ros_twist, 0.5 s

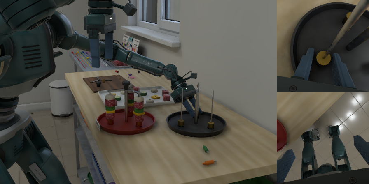R 346 -69 333, 0 0 -100, 0 -100 0, 110. L 608 366 29, 57 -41 -71, -58 -81 0, 33. Base. Camera 603 -874 499, -18 94 -30, 98 19 0

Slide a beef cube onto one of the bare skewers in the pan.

right_twist: {linear: {x: 0.000, y: 0.000, z: 0.000}, angular: {x: 0.00, y: 0.00, z: 0.00}}
right_gripper: {position: 0.110}
left_twist: {linear: {x: -0.017, y: 0.011, z: 0.037}, angular: {x: 0.00, y: 0.00, z: 0.00}}
left_gripper: {position: 0.038}
cmd_vel: {linear: {x: 0.000, y: 0.000}, angular: {z: 0.000}}
